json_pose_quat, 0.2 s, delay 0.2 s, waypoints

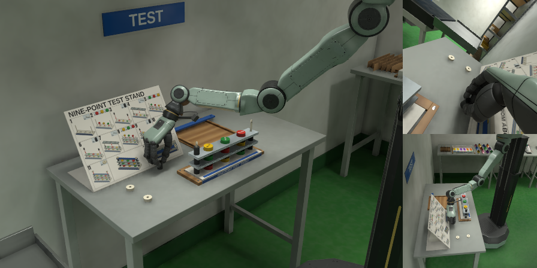R 734 201 45, 0 0 -100, 46 89 0, 11, tips 19 41 148, 31 71 150, 8 70 149, -13 50 71. Base. Camera 25 1521 863, 34 -84 -43, -93 -38 0
{"arm": {"position": [0.734, 0.201, 0.045], "rotation": [0.000, -0.237, -0.971, -0.001], "gripper": 0.011, "thumb": [0.019, 0.041, 0.148], "index": [0.031, 0.071, 0.150], "middle": [0.008, 0.070, 0.149], "ring": [-0.013, 0.050, 0.071]}, "base": [0.000, 0.000, 0.000]}

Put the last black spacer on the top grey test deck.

{"arm": {"position": [0.704, 0.173, 0.084], "rotation": [0.002, -0.309, -0.951, 0.002], "gripper": 0.000, "thumb": [0.021, 0.054, 0.144], "index": [0.029, 0.063, 0.147], "middle": [0.008, 0.065, 0.146], "ring": [-0.014, 0.051, 0.067]}, "base": [0.000, 0.000, 0.001]}
